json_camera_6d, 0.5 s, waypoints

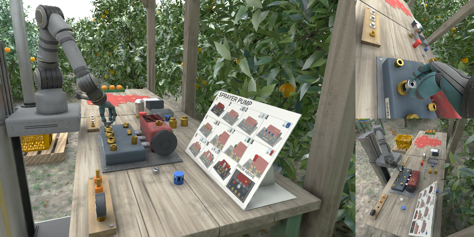R -316 15 1064, -2 96 28, 49 -23 84, 19, tips 12 24 104, 20 56 105, 5 56 105. Base. Camera 412, 3 -96 -27
{"arm": {"position": [-0.316, 0.015, 1.064], "rotation": [-0.869, -0.154, 0.469, 0.494, -0.229, 0.839], "gripper": 0.019, "thumb": [0.012, 0.024, 0.104], "index": [0.020, 0.056, 0.105], "middle": [0.005, 0.056, 0.105]}, "base": [0.000, 0.000, 0.000]}

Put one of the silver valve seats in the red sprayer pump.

{"arm": {"position": [-0.317, 0.032, 1.068], "rotation": [-0.870, -0.153, 0.470, 0.493, -0.229, 0.839], "gripper": 0.004, "thumb": [0.013, 0.037, 0.101], "index": [0.019, 0.049, 0.103], "middle": [0.005, 0.051, 0.103]}, "base": [0.000, 0.000, 0.000]}
